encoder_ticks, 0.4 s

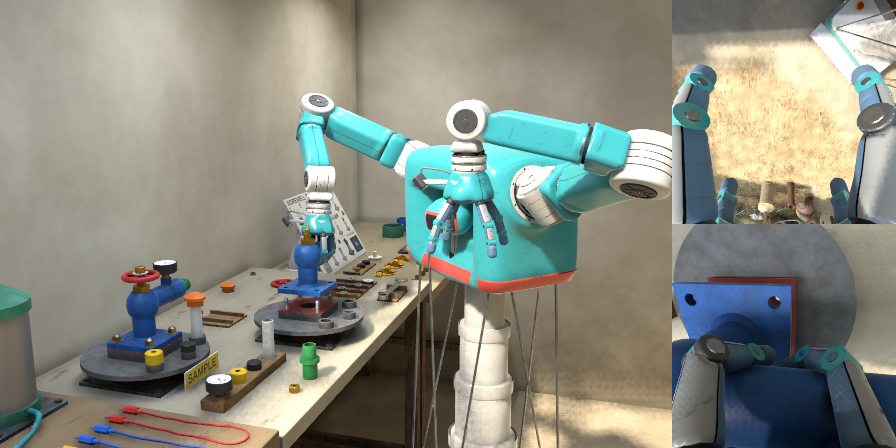R joints 112 66 -115 131 -88 50 80, 365 -201 162, 11 12 -99, -99 -2 -11, 8, tips 0 -18 116, 6 0 113, 0 4 113, -8 0 113. L joints 54 103 -25 124 -63 102 -46, 306 402 328, 0 0 -100, 0 -100 0, 126, tips 0 73 123, 73 0 123, 0 -73 123, -73 0 123. Torso joints 451. Base. Camera 986 1475 605, -37 -91 -19, -93 38 -2
3326,2795,740,3541,1050,2615,2961,8,0,-18,116,6,0,113,0,4,113,-8,0,113,2657,3224,1762,3457,1336,3211,1523,126,0,73,123,73,0,123,0,-73,123,-73,0,123,451,0,0,2048

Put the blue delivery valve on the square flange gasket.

3307,2788,735,3544,1012,2601,2979,0,0,-7,110,-22,0,88,0,-22,88,10,0,99,2653,3230,1762,3459,1338,3206,1519,126,0,73,123,73,0,123,0,-73,123,-73,0,123,451,0,0,2048
